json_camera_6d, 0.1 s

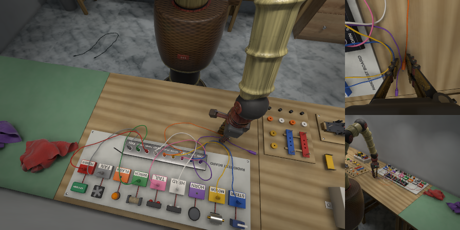R 216 89 683, 1 42 91, 31 -86 40, 23. Base. Camera 680, -1 -42 -91
{"arm": {"position": [0.216, 0.089, 0.683], "rotation": [-0.950, -0.279, 0.142, 0.313, -0.863, 0.396], "gripper": 0.023}, "base": [0.000, 0.000, 0.000]}

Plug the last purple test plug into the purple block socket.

{"arm": {"position": [0.217, 0.087, 0.677], "rotation": [-0.950, -0.279, 0.141, 0.313, -0.863, 0.396], "gripper": 0.024}, "base": [0.000, 0.000, 0.000]}
